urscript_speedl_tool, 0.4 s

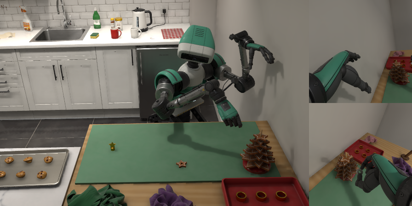R 363 874 1338, 42 90 10, 21 1 -98, 6, tips 17 32 106, 18 63 108, 6 44 64, -10 42 58, -22 41 53. L 527 702 1646, 5 77 -64, -61 53 59, 96, tips 15 12 123, 21 -106 124, 4 -106 125, -12 -107 122, -28 -104 102. Base. Camera 1093, -1 49 87, 100 3 0

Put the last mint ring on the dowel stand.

speedl(in_tool([0.134, 0.130, 0.037, -0.22, -0.01, 0.50]), a=5) # right
rq_move(255) # right
set_thumb([0.000, 0.000, 0.000]) # right
set_index([0.000, 0.000, 0.000]) # right
set_middle([0.000, 0.000, 0.000]) # right
set_ring([0.000, 0.000, 0.000]) # right
set_little([0.000, 0.000, 0.000]) # right
speedl(in_tool([0.000, 0.000, 0.000, 0.00, 0.00, 0.00]), a=5) # left
rq_move(0) # left
set_thumb([0.000, 0.000, 0.000]) # left
set_index([0.000, 0.000, 0.000]) # left
set_middle([0.000, 0.000, 0.000]) # left
set_ring([0.000, 0.000, 0.000]) # left
set_little([0.000, 0.000, 0.000]) # left
set_base([0.000, 0.000, 0.000])
